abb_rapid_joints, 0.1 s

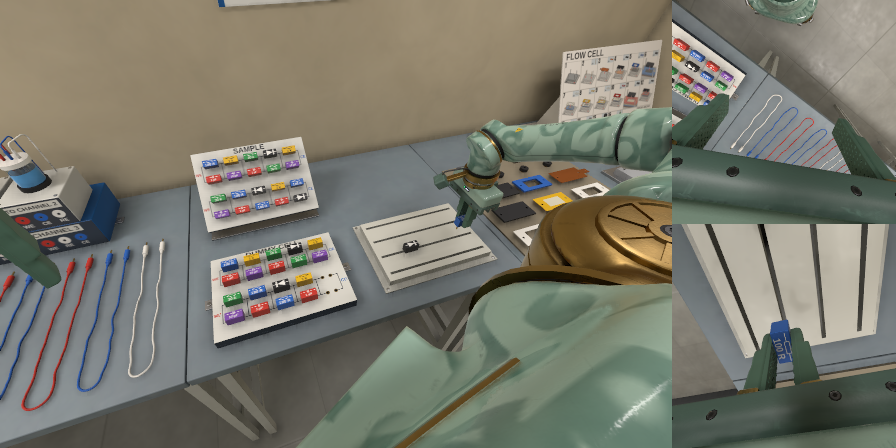R joints 84 102 -110 94 -115 75 -92, 240 -632 89, -3 -7 -100, 91 -42 0, 16. L joints 140 25 -107 111 161 -98 106, 340 76 414, 0 0 -100, 0 100 0, 110. Torso joints 437. Base. Head -44 46. Camera 94 -56 595, 50 -48 -72, -69 -72 0
T_ROB_R: MoveAbsJ [84.4,102.1,-109.6,94.0,-115.4,74.5,-92.2], vmax, fine, tool0;
T_ROB_R: g_MoveTo 15.8;
T_ROB_L: MoveAbsJ [139.6,25.4,-106.8,110.8,160.9,-98.5,106.1], vmax, fine, tool0;
T_ROB_L: g_MoveTo 110.0;
Set_torso [436.8];
Set_base [0.0,0.0,0.0];
Set_head [-43.8,46.0];

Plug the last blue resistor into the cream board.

T_ROB_R: MoveAbsJ [83.1,100.2,-107.5,101.2,-119.3,76.6,-83.1], vmax, fine, tool0;
T_ROB_R: g_MoveTo 0.0;
T_ROB_L: MoveAbsJ [139.6,25.5,-106.8,110.8,160.9,-98.4,106.1], vmax, fine, tool0;
Set_base [0.0,0.1,0.0];
Set_head [-43.6,46.0];
